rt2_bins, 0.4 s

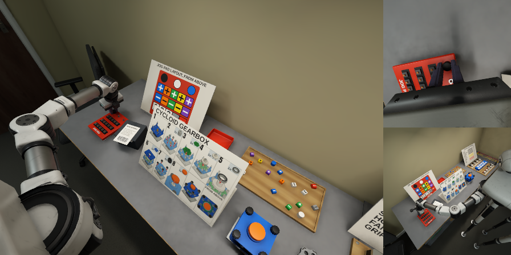R 633 574 47, 0 33 -94, 100 1 0, 20. Base. Camera 341 -230 727, 53 42 -74, 64 -77 2

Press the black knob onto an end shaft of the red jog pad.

0 128 128 123 127 128 128 174 128 128 128
